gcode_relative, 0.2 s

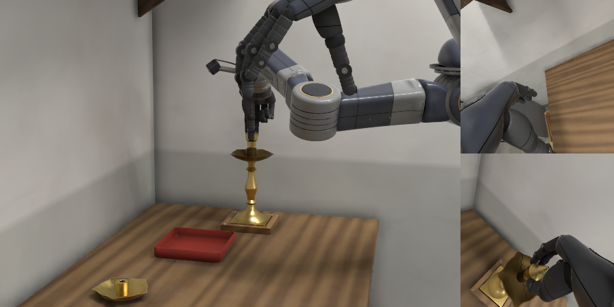R 458 -557 233, 0 1 -100, -14 -99 -1, 23, tips 15 28 124, 24 66 126, 6 66 125, -10 40 64, -22 39 58. L 501 328 446, 0 0 -100, -100 0 0, 96, tips 15 12 123, 21 -106 124, 4 -106 125, -13 -107 122, -28 -104 102. Base. Camera 637 1106 528, -7 -98 -20, -100 7 1

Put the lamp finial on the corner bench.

T1 G91 G1 X-1.2 Y0.2 Z-0.2 A0.1 B0.0 C20.0 S7.5
T1 M100 (thumb) 0.1 2.5 -1.0
T1 M100 (middle) 0.0 -1.0 -0.2
T1 M100 (ring) 0.0 0.0 -1.8
T1 M100 (little) 1.0 0.5 -2.3
